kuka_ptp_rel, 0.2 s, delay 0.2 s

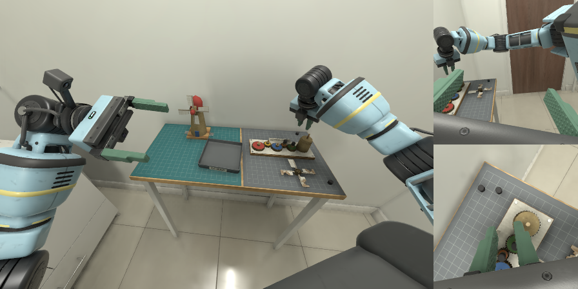R joints 99 56 -51 84 47 -108 -96, 586 -519 131, 14 -42 -90, -95 -32 0, 23. L joints 84 16 -23 93 -59 86 -63, 473 27 297, -40 -91 -7, -86 40 -31, 110. Torso joints 355. Head -17 41. Camera 212 -25 463, 72 -22 -66, -29 -96 0

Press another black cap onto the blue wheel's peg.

R: PTP_REL {A1 -0.55, A2 0.60, A3 0.26, A4 -5.66, A5 1.94, A6 6.54, A7 -11.06}
R: GRIP(28.6)
